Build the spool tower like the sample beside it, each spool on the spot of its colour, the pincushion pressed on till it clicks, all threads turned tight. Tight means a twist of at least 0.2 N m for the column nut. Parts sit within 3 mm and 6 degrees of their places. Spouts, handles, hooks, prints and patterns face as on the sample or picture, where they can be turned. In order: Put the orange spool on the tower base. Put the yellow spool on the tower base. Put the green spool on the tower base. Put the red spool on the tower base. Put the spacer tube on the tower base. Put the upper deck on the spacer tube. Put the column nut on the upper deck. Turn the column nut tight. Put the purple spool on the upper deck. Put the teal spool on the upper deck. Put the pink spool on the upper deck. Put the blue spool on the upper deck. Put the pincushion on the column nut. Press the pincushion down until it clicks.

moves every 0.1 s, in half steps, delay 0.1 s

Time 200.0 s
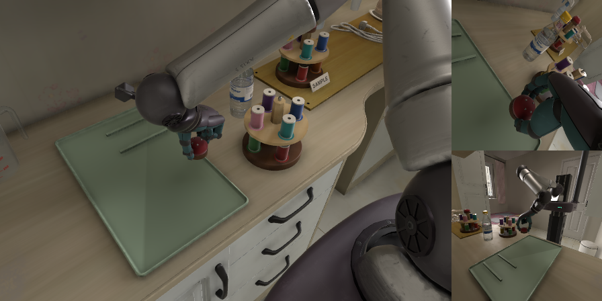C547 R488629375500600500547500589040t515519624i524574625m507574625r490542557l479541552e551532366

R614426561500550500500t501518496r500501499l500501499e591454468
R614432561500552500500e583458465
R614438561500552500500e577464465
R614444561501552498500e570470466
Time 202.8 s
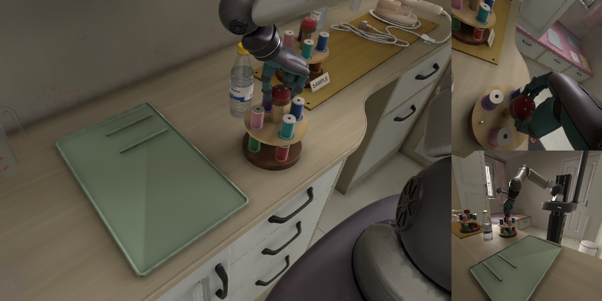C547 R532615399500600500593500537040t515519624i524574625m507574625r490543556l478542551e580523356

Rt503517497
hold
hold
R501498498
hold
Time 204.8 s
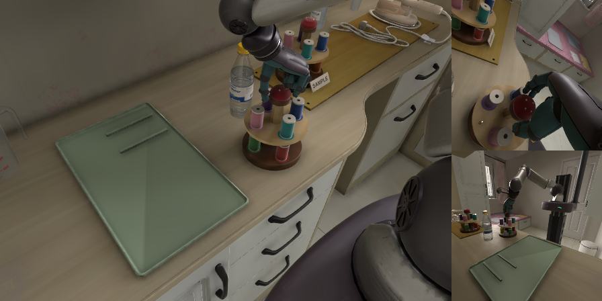C547 R532615399500600500593500537058t515510624i524584625m507583625r490541560l478541555e580523356

Rr500499505l500500502
Rr500500502l500500502
Rr500500502l500500502
R501496498
R501484498
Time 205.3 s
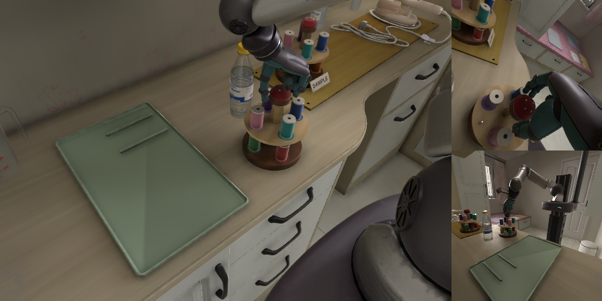C547 R532615399500600500593500537058t515510624i524584625m507583625r490540565l478539559e580523356

R501470498499500502500
R508454501497500508500
R518450504494500517500
R529468509490500528500
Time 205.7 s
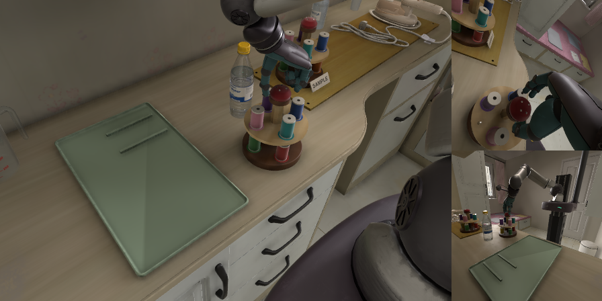C547 R532610399498600499593502537058t515510624i524584625m507583625r490540566l478539559e581521355

R538492512486500538500
R539512515485500541500
R539518515485500539500
R530516511488500532500
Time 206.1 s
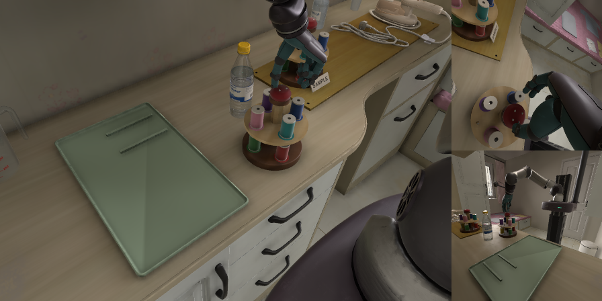C547 R537609401479597492591523536058t515510624i524584625m507583625r490540566l478539559e592521349

R521510508492500523500
R512506502
Re514512497
hold
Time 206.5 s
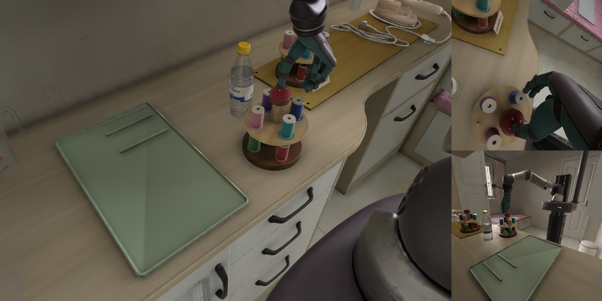C547 R540610403467594487587535534058t515510624i524584625m507583625r490540566l478539559e600525345

hold
hold
hold
R499504497
R499508497
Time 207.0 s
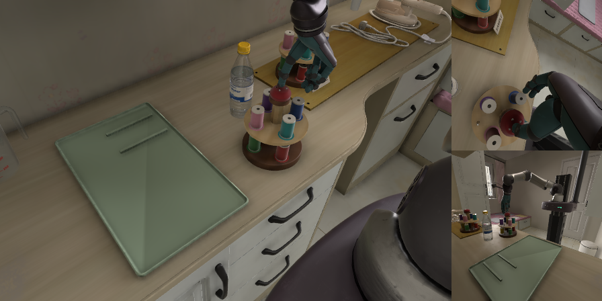C547 R540610403467593487587536534058t515510624i524584625m507583625r490540566l478539559e601526345

R499512497
R501514498
R501514498
R501518498
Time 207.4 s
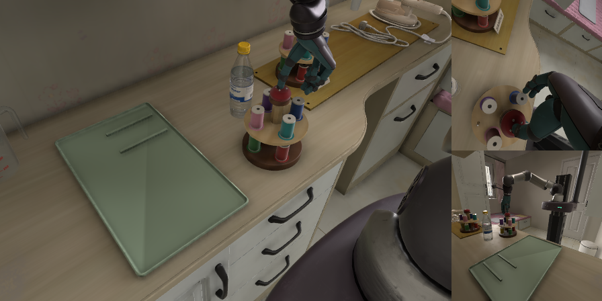C547 R540612403467593487587536534060t515509624i524584625m507583625r490540566l478539559e601527346

R500520496t500503500
R498524495
R498524495t500507501
R498528495t500508501
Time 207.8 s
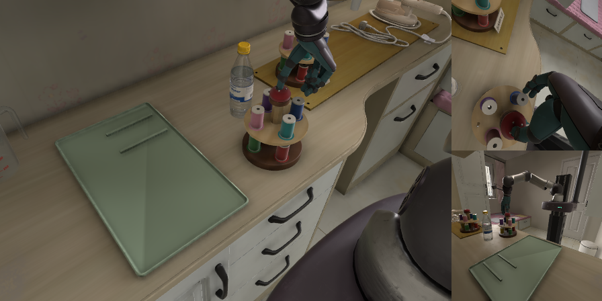C547 R541613403465593487586537534063t515505624i524584625m507583625r490540566l478539559e602528346

R496532494t501509501
R494536493t501511501
R494540493t501513501
R497500501500500500500t501515501
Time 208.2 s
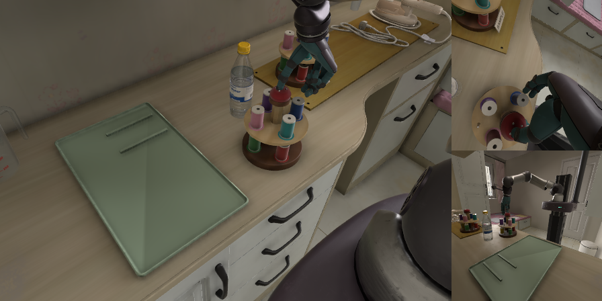C547 R541614403463592487586539534065t514503624i524584625m507583625r490540566l478539559e602529346

Rt502517501
Rt502518501
Rt503517500
hold
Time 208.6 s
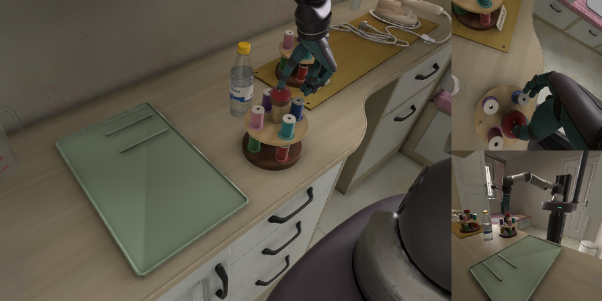C547 R540613403461591487585541534060t513508625i524584625m507583625r490540566l478539559e603529345

Rt504515500
R503504499
R503494499
R503476499t505515499
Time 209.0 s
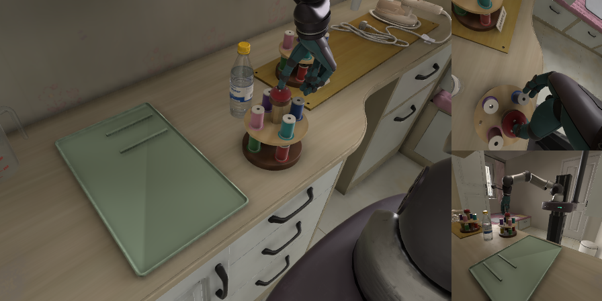C547 R540612403462592487585540534059t513510625i524584625m507583625r490540566l478539559e603528345

R503444499
R501416496t503502500i500505500m500506500
R502398477t499475501i500517500m500518500e502450467
R502400454t497466499i499519500m500522500e510448455
